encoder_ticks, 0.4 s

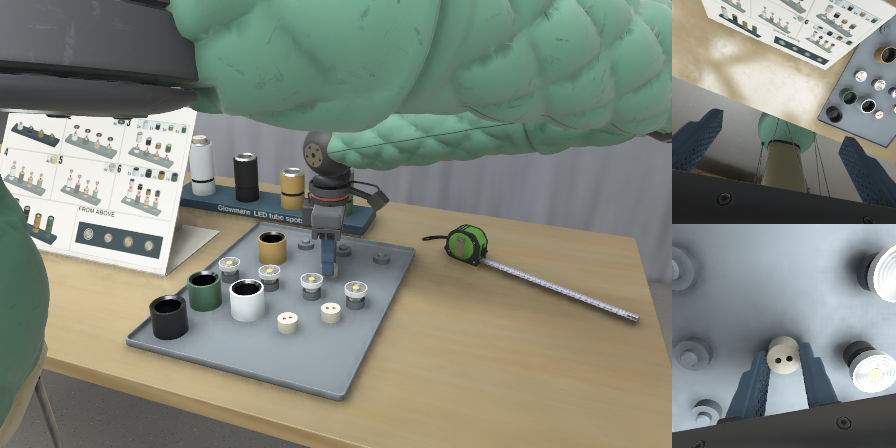R joints 76 51 -102 108 73 -71 146, 699 -253 28, 0 0 -100, -100 -7 0, 29. L joints 108 50 -88 122 -73 97 -107, 618 173 482, 0 0 -100, 0 -100 0, 110. Torso joints 814. Camera -150 -400 511, 89 14 -43, 16 -99 1
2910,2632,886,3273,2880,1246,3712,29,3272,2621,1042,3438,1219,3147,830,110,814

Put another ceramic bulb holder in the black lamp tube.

2924,2631,879,3276,2890,1244,3712,18,3272,2621,1041,3438,1219,3147,830,110,814
